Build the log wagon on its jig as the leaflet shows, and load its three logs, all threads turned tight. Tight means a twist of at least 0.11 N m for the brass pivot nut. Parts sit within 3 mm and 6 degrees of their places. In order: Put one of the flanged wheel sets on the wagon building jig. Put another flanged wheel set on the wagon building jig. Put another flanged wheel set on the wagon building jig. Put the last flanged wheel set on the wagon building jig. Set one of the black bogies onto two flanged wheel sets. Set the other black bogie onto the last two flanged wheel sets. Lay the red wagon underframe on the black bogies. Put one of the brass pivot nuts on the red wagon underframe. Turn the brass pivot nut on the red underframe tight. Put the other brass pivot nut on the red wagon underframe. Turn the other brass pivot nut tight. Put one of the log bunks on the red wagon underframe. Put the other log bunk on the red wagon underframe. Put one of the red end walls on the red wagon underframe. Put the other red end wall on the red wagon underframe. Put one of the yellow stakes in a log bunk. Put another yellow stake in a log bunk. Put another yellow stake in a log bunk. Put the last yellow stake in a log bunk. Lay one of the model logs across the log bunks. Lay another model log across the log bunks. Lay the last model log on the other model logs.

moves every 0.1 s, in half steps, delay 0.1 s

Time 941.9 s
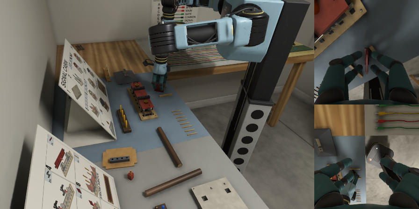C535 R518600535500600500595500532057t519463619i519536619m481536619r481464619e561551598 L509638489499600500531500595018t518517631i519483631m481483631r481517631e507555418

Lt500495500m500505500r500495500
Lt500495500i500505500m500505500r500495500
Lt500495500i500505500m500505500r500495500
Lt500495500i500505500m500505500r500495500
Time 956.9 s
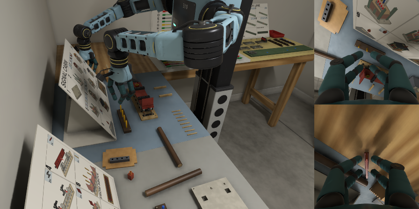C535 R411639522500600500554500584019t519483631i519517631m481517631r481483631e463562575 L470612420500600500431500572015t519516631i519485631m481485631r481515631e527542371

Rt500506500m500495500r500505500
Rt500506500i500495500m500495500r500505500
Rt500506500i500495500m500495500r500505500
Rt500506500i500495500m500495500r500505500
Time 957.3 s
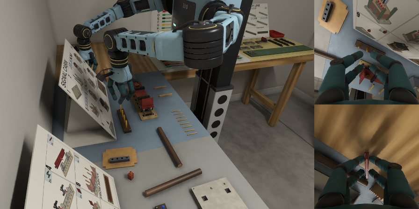C535 R411638523500600500554500584007t519490632i519512631m481512631r481488631e463562575 L470612420500600500431500572015t519516631i519485631m481485631r481515631e527542371

Ri500495500m500495500r500505500
Rt500501499i500500499m500499500r500505500
Rt500506497i500493497m500494497r500506497
Rt500510495i500487494m500488494r500512494
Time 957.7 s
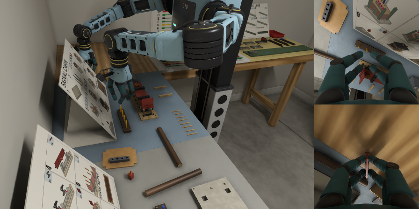C535 R411638522500600500554500584001t519493632i519510632m481509632r481492632e463562575 L470612420500600500431500572015t519516631i519485631m481485631r481515631e527542371

Rt500512494i500482491m500483491r500515491
hold
hold
R503486500i500484492r500514493
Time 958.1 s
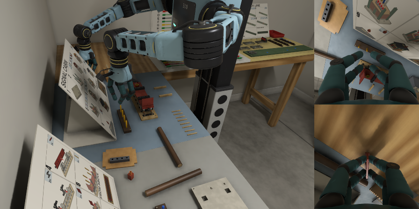C535 R411638523500600500554500584000t519495631i519509631m481508631r481493630e463562575 L470612420500600500431500572015t519516631i519485631m481485631r481515631e527542371

R506470500500498500500
R512446495500496500500
R525426487500490500500
R552412474500478500500
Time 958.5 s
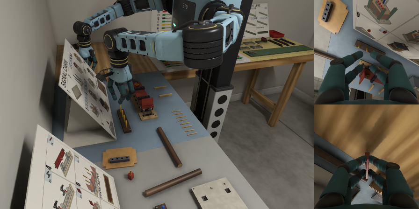C535 R412633522500600500553500585000t519495631i519509631m481508631r481493630e463561576 L470612420500600500431500572015t519516631i519485631m481485631r481515631e527542371

R579406457500466500500
R607416444501456498500
R626430434501450498500
R638450429501446498500
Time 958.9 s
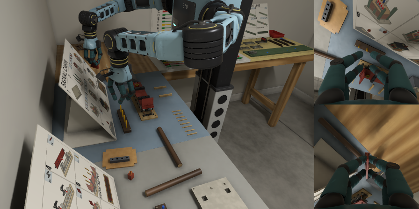C535 R424619515499600500537500593000t519495631i519509631m481508631r481493630e464557580 L470612420500600500431500572015t519516631i519485631m481485631r481515631e527542371

R644466426501444498500
R645480424500444497500
R646492423500444497500
R646502423500444497500e472514441
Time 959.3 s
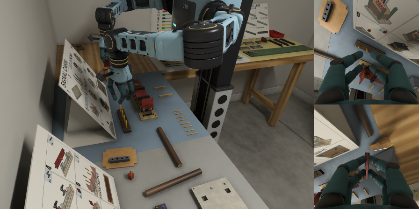C535 R446614503499600501508500600000t519495631i519509631m481508631r481493630e463556579 L470612420500600500431500572015t519516631i519485631m481485631r481515631e527542371

R645512424500444497500e469518426
R637520431500450497500
R622528439500458497500
R593534454500470497500
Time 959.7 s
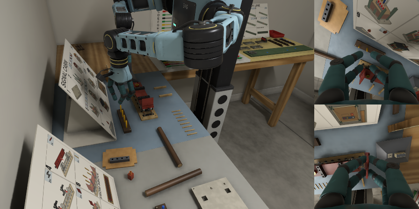C535 R468616491499600501478499598000t519495631i519509631m481508631r481493630e459559568 L470612419500600500431500572015t519516631i519485631m481485631r481515631e527542371

R563534470
R534526485498492499500
hold
hold
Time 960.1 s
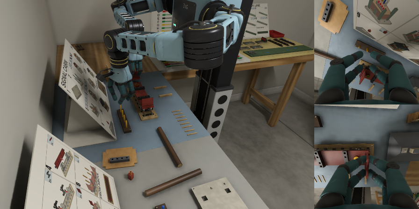C535 R478621486500600501469499595000t519495631i519509631m481508631r481493630e457563559 L470612419500600500431500572015t519516631i519485631m481485631r481515631e527542371

R503500500
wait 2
R502502501
R504506501502496501500
R504510501502494501500
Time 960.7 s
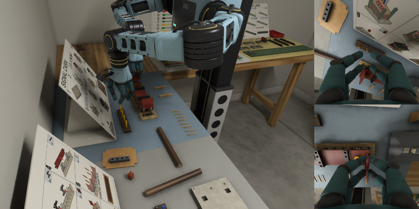C535 R479621486500600501468500595000t519495631i519509631m481508631r481493630e457563559 L470612419500600500431500572015t519516631i519485631m481485631r481515631e527542371

R504510501502492501500t500510496i500483492
R504512501
R504512501
R503512500
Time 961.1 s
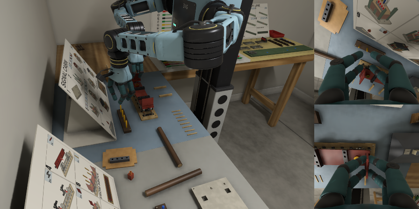C535 R479623486500600501465499594000t519495631i519509631m481508631r481493630e457564558 L470612419500600500431500572015t519516631i519485631m481485631r481515631e527542371

R502512501
R502510501
R502510501
R502508501
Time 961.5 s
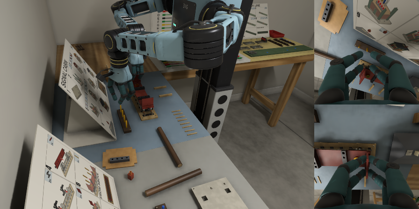C535 R479625486500600501465498594000t519495631i519509631m481508631r481493630e457565558 L470612419500600500431500572015t519516631i519485631m481485631r481515631e527542371

R502508501
R502506501
R502506501
hold
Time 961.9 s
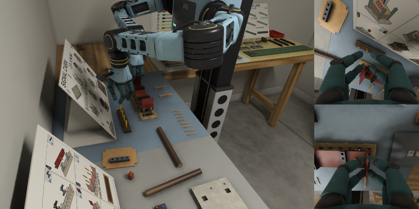C535 R479627486500600502465498594000t519495631i519509631m481508631r481493630e457566558 L470612419500600500431500572015t519516631i519485631m481485631r481515631e527542371

R502500501
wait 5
R500500500
R497500500t500507496i500487494m500488494r500511495 L502500504500498500500i500499500m500499500r500501500
Rt500503499i500495498m500496498r500504498 L496504520500490500500
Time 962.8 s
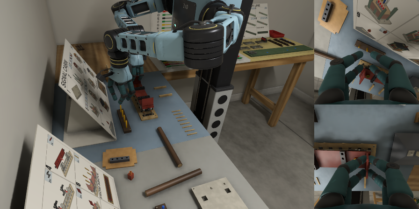C535 R479627486500600501465499594000t519495631i519509631m481508631r481493630e457566558 L470612419500600500431500572015t519516631i519485631m481485631r481515631e527542371

Rt500499500i500501500m500501500r500499500 L492512540500476500500
R500498500t500497500i500503500m500503500r500497500 L485520561500450500500
R500496500t500495500i500505500m500505500r500495500 L481528574500422500500
R500488500t500490500i500508500m500508500r500491500 L479538582499398502500
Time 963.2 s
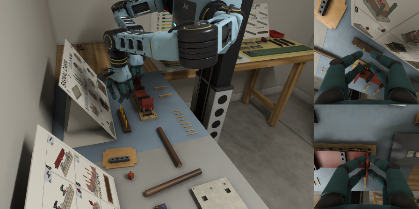C535 R479626486500600502465498594002t519493631i519511631m481510631r481491631e457565558 L468613424500600500423500564016t519516631i519484631m481484631r481516631e523543373

R502478501t500492500i500505500m500506500r500494500 L479546585499386502500
R499462504t500495500i500501500m500502500r500497500 L483556578499384502500
R495448512t500499500 L486560565500392503500e452530546
R473442535 L492560546500414503500e467528535
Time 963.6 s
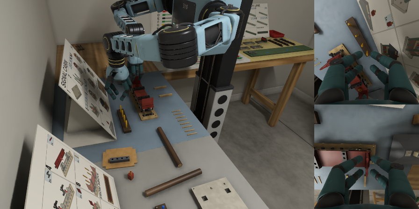C535 R478624486500600501465499594017t519484631i519517631m481516631r481484631e457564558 L465620437501600499401501510016t519516631i519484631m481484631r481516631e513547381

R450446560 L496554529500440503500e479524524
R428458586 L498536514502466501500e491524513
R417474602 Le498516506
R410490610501500498500 L502506501
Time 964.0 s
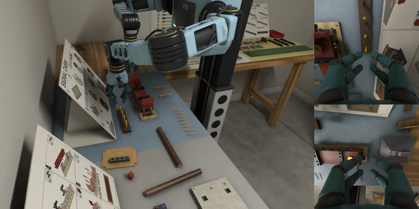C535 R472615493500600501465499594015t519484631i519516631m481515631r481484631e459559568 L463629443500600500404500471016t519516631i519484631m481484631r481516631e508551386

R410504610500500500500
R417520602500500500500
R430532587
R448540563500500500500
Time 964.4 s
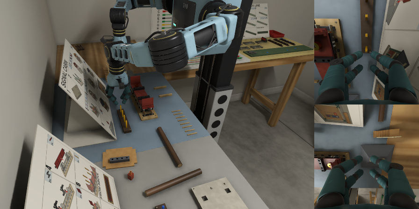C535 R457615511500600500465500594015t519484631i519516631m481515631r481484631e468554586 L463630443500600500405500468016t519516631i519484631m481484631r481516631e509552386

R469540539
R486528519
hold
hold
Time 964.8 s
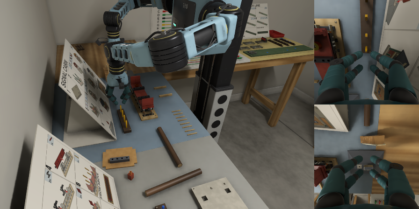C535 R450621519501600500465500594015t519484631i519516631m481515631r481484631e473554591 L463630443500600500405500468016t519516631i519484631m481484631r481516631e509552386

R503500500
hold
hold
L503510500496500499500
L506522500493500499500
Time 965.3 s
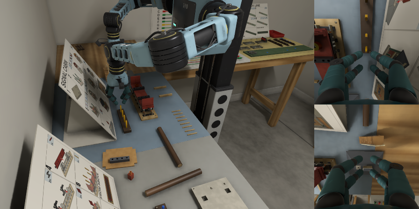C535 R450622520501600500465500594015t519484631i519516631m481515631r481484631e473554591 L463630443500600500405500468016t519516631i519484631m481484631r481516631e509552386

L506530500
L504532498494500500500
L504522498
hold
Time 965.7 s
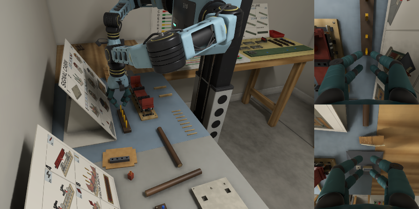C535 R450622520501600500465500594015t519484631i519516631m481515631r481484631e473554591 L464635443501600497405499468016t519516631i519484631m481484631r481516631e507555388

L503504500
Lt500496500i500504500m500505500r500496500
hold
Li500504500r500496500
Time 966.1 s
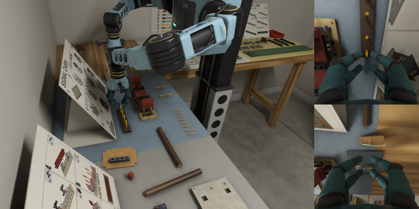C535 R450622520501600500465500594015t519484631i519516631m481515631r481484631e473554591 L464636443500600496405499468013t519514631i519485631m481485631r481515631e507555388

Lt500496500i500504500m500505500r500496500
Li500504500m500505500r500496500
Lt500496500i500504500m500505500r500496500
Lt500496500i500504500m500505500r500496500
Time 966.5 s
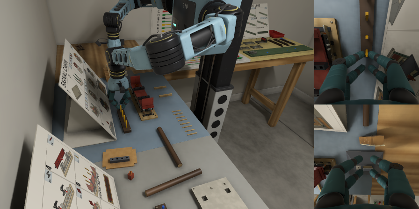C535 R450622520501600500465500594015t519484631i519516631m481515631r481484631e473554591 L464636443500600496405499468005t519510631i519489631m481490631r481511631e507555388

Lt500501500i500499500m500504500r500496500
Lr500496500
Lt500497499i500506498m500504498r500497498
Lt500493498i500510496m500508496r500493496
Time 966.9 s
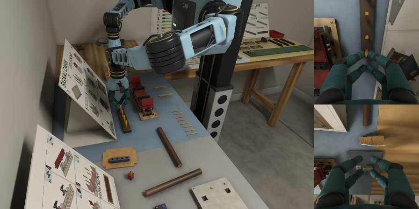C535 R450622520501600500465500594015t519484631i519516631m481515631r481484631e473554591 L464636443500600496405499468004t519510631i519489631m481494632r481508631e507555388

hold
hold
hold
L503488500
L503474500
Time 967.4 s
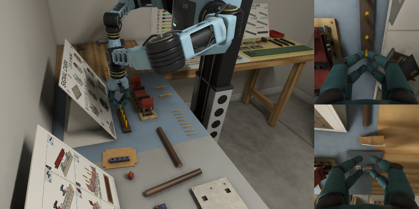C535 R450622520501600500465500594015t519484631i519516631m481515631r481484631e473554591 L464636443500600496405499468001t519508631i519491631m481495631r481507630e507555388

L508454507
L516438519
L536434550503500500500
L557436581
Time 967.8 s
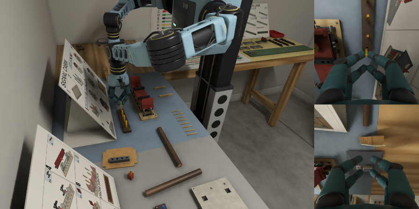C535 R450622520501600500465500594015t519484631i519516631m481515631r481484631e473554591 L464630444500600496405499468001t519508631i519491631m481495631r481507630e507552387

L576448608503500500500e469480536
L584458620503500500500
L585470621
L580478612503500500500
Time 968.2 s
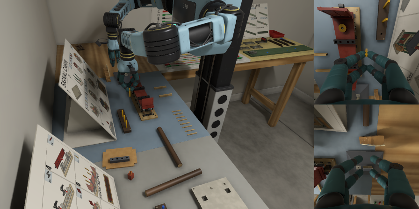C535 R450622520501600500465500594015t519484631i519516631m481515631r481484631e473554591 L474621459499600498405499468001t519508631i519491631m481495631r481507630e503549392

L566484592
L550490567
L531494540
hold
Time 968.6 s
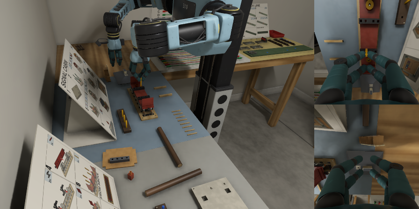C535 R450622520501600500465500594015t519484631i519516631m481515631r481484631e473554591 L485618475499600498405499468001t519508631i519491631m481495631r481507630e497549402

hold
hold
hold
L503500500501500498500
L503504500
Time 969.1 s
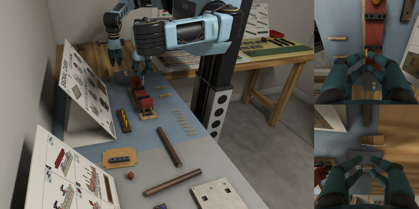C535 R450622520501600500465500594015t519484631i519516631m481515631r481484631e473554591 L487618478500600499405499468001t519508631i519491631m481495631r481507630e496550404

L502508501497500497500
L502512501494498498500
L500514503
L500514503496498499500
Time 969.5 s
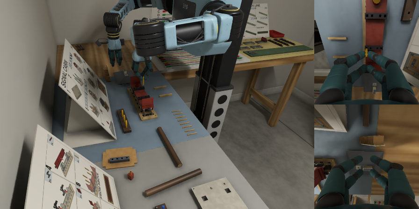C535 R450622520501600500465500594015t519484631i519516631m481515631r481484631e473554591 L487619478501600498405500468001t519508631i519491631m481495631r481507630e496550405

L502514501
L503514500
L503514500
L503514500
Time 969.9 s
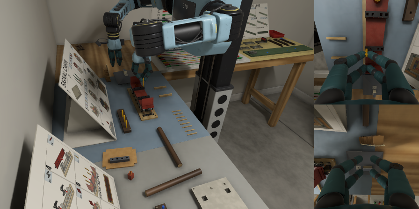C535 R450622520501600500465500594015t519484631i519516631m481515631r481484631e473554591 L487621479502600496405500467001t519508631i519491631m481495631r481507630e495551407

L503514500
L501512498
L503510497
L503506497
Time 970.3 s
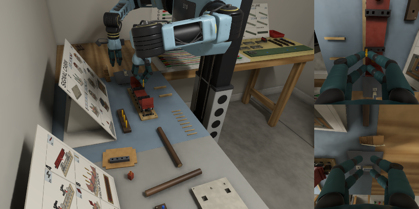C535 R450622520501600500465500594015t519484631i519516631m481515631r481484631e473554591 L487624479502600496405500467001t519508631i519491631m481495631r481507630e495552407

L504506498
L503506500
L503506500
L501498498
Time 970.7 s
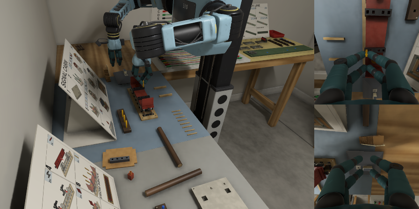C535 R450622520501600500465500594015t519484631i519516631m481515631r481484631e473554591 L487625479502600496405500467000t519508631i519491631m481495631r481507630e495553407

hold
hold
hold
hold
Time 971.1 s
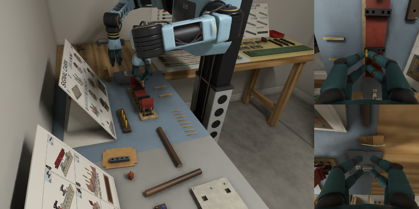C535 R450622520501600500465500594015t519484631i519516631m481515631r481484631e473555591 L487625479502600496405500467000t519508631i519491631m481495631r481507630e495553407

hold
Lt500496498i500505498m500504498r500496498
Lt500499500i500501500m500501500r500499500
Lt500502500i500499500m500498500r500502500
Lt500504500i500497500m500496500r500504500
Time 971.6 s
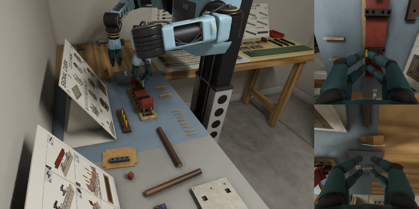C535 R450622520501600500465500594015t519484631i519516631m481515631r481484631e473554591 L487625479502600496405500467001t519508631i519490631m481495631r481507630e495553407

Lt500506500i500494500m500492500r500506500
Lt500506500i500494500
Lt500504500i500497500m500494500
Lt500501500r500502500
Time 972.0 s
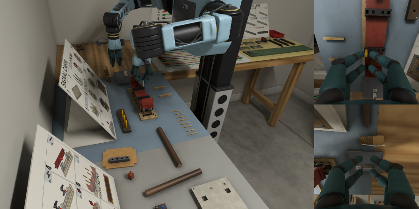C535 R450622520501600500465500594015t519484631i519516631m481515631r481484631e473555591 L487625479502600496405500467012t519514631i519486631m481488631r481512631e495553407

hold
L504498498r500501500
L504494498
L504486498
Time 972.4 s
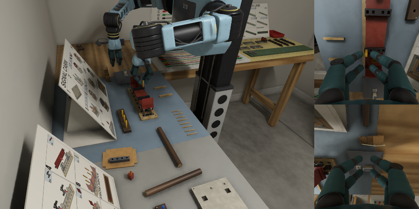C535 R450622520501600500465500594015t519484631i519516631m481515631r481484631e473554591 L487625479502600496405500467014t519515631i519485631m481485631r481514631e495553407

L501474496t500501500i500499500m500499500r500502500
L495462485
L485456463
L469460428
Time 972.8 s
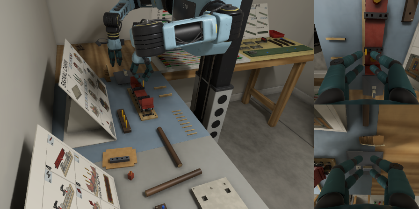C535 R450622520501600500465500594015t519484631i519516631m481515631r481484631e473554591 L486620478502600496405500467016t519516631i519484631m481485631r481516631e496551406

L454470397502502501500
L444484372
L439500363504502501500
L439516360
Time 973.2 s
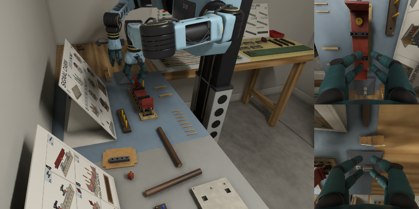C535 R450622520501600500465500594015t519484631i519516631m481515631r481484631e473555591 L479616462501600497405500468016t519516631i519484631m481484631r481516631e502547394

L441532364503500503500
L449550382
L459562404503500503500
L476564437
